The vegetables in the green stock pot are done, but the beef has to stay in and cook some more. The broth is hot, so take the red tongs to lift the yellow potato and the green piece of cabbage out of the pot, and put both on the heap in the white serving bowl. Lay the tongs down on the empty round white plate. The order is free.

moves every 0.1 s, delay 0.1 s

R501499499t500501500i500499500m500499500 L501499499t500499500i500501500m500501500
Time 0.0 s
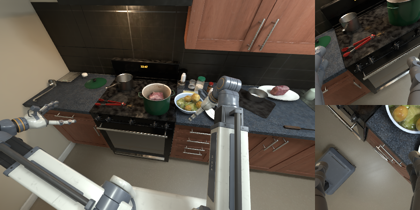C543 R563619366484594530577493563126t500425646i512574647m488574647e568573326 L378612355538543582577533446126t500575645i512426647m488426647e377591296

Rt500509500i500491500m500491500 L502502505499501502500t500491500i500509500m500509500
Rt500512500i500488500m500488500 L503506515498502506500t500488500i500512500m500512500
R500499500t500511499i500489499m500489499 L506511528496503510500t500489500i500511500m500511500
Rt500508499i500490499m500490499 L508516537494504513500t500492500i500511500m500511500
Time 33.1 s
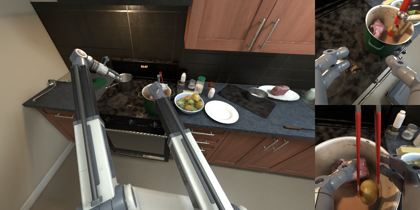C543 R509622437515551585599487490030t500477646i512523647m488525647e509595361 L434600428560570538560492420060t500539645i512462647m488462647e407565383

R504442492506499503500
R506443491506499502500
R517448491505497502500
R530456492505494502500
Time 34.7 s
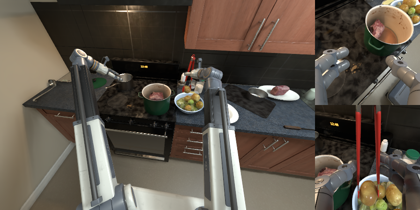C543 R557591431482541589597495522030t500477646i512523647m488525647e565575352 L434600428560570538560492420060t500539645i512462647m488462647e407565384

hold
hold
R499498498
hold
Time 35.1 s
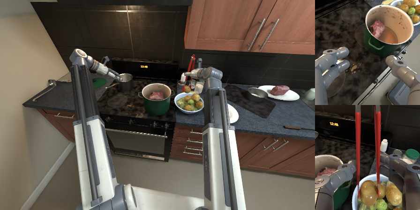C543 R557591431482541589597495522030t500477646i512523647m488525647e565575352 L434600428560570538560492420060t500539645i512462647m488462647e407565384

hold
hold
R499509499
R499521499
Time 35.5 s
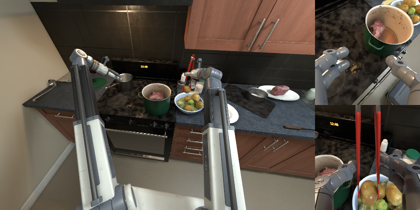C543 R557591431482541589598495522030t500477646i512523647m488525647e565576352 L434600428560570538560492420060t500539645i512462647m488462647e407565384

R498535500
R499541500
R499543499
R500538498
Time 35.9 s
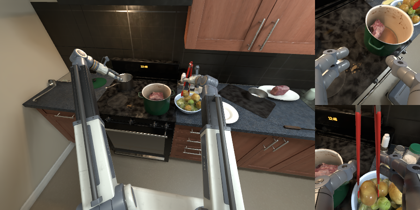C543 R557607432482541590598495522030t500477646i512523647m488525647e564589352 L434600428560570538560492420060t500539645i512462647m488462647e407565384

R500530498
R500522499
R500518498
R500514498
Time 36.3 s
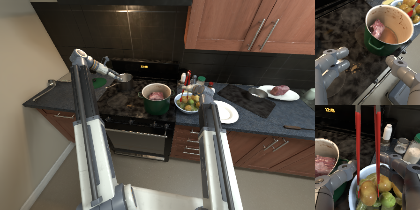C543 R556619432482541590598495522030t500477646i512523647m488525647e564599352 L434600428560570538560492420060t500539645i512462647m488462647e407565384

R500508498
hold
hold
hold
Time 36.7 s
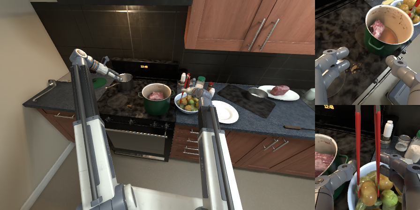C543 R556623432482541590598495522030t500477646i512523647m488525647e564601352 L434600428560570538560492420060t500539645i512462647m488462647e407565384

hold
hold
hold
hold
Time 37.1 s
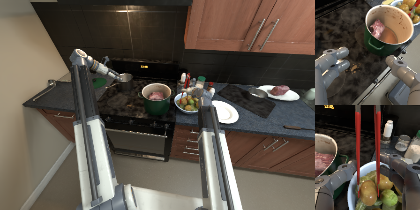C543 R556623432482541590598495522030t500477646i512523647m488525647e564601352 L434600428560570538560492420060t500539645i512462647m488462647e407565384

hold
Rt500525490
hold
hold
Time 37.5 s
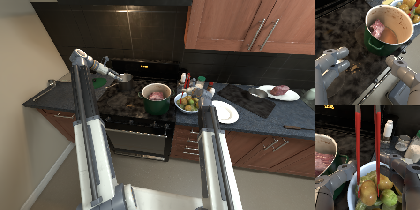C543 R556623432482541590598495522030t500477646i512523647m488525647e564601352 L434600428560570538560492420060t500539645i512462647m488462647e407565384

hold
hold
hold
hold
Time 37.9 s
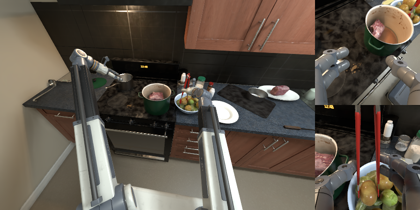C543 R556623432482541590598495522030t500477646i512523647m488525647e564601352 L434600428560570538560492420060t500539645i512462647m488462647e407565384

hold
hold
hold
hold
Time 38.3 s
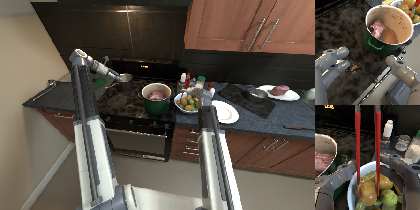C543 R556623432482541590598495522030t500477646i512523647m488525647e564601352 L434600428560570538560492420060t500539645i512462647m488462647e407565384

hold
hold
hold
hold
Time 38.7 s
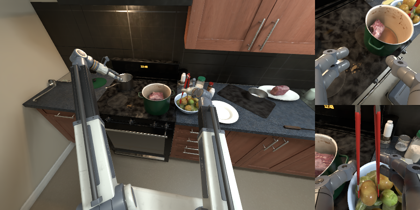C543 R556623432482541590598495522030t500477646i512523647m488525647e564601352 L434600428560570538560492420060t500539645i512462647m488462647e407565384

hold
Rt500523491i500480493m500481494
Rt500518494i500483495m500485496
Rt500514496i500486496m500487497
